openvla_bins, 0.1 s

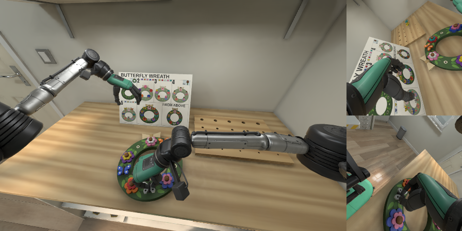R -81 235 388, 1 78 62, -99 10 -10, 0, tips 16 34 122, 17 54 122, 6 44 70, -10 40 62, -21 39 56. L -221 -65 571, 1 78 63, -100 6 -7, 78, tips 15 0 124, 21 -93 125, 4 -93 125, -12 -93 122, -27 -91 108. Base. Head 3 32. Camera 483, -1 -78 -63

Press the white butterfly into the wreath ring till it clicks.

128 124 125 128 128 128 0 128 127 128 127 130 128 128 128 128 128 128 127 128 128 128 128 128 128 128 128 128 207 128 128 128 128 128 128 128 128 128 128 128 128 128 128 128 128 128 128 128 128
